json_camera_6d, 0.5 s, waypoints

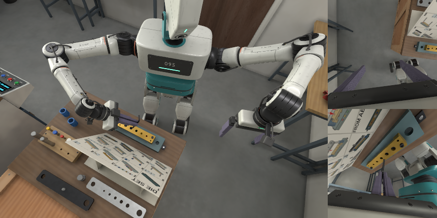R -148 71 840, 64 29 71, -10 -88 46, 6. L 298 110 649, -4 48 88, -98 -19 6, 128. Base. Camera 910, 4 -48 -88
{"right": {"position": [-0.148, 0.071, 0.840], "rotation": [-0.757, 0.371, 0.537, -0.104, -0.881, 0.461], "gripper": 0.006}, "left": {"position": [0.298, 0.110, 0.649], "rotation": [-0.193, 0.859, -0.474, -0.980, -0.187, 0.062], "gripper": 0.128}, "base": [0.000, 0.000, 0.000]}

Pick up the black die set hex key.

{"right": {"position": [-0.136, 0.085, 0.842], "rotation": [-0.710, 0.358, 0.607, -0.043, -0.881, 0.471], "gripper": 0.000}, "left": {"position": [0.298, 0.110, 0.649], "rotation": [-0.193, 0.859, -0.474, -0.980, -0.187, 0.062], "gripper": 0.128}, "base": [0.000, 0.000, 0.000]}
